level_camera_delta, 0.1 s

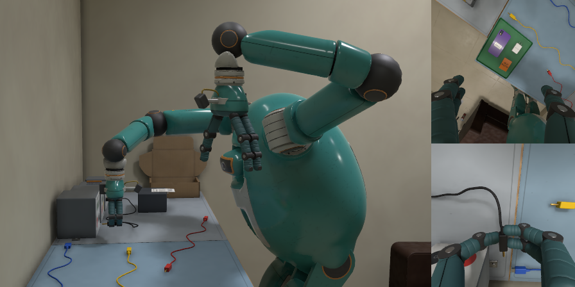R -306 415 1492, 0 100 1, 24 1 -97, 5, tips 0 -13 129, 12 8 130, -12 11 131. L 26 132 982, 0 100 0, -63 0 77, 126, tips 0 75 145, 12 -74 147, -12 -74 147. Base. Camera 1224, 0 10 99, 100 -1 0

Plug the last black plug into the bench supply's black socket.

R498497540500512500495t500522482i500481488m500478486 L500500500 B500500500
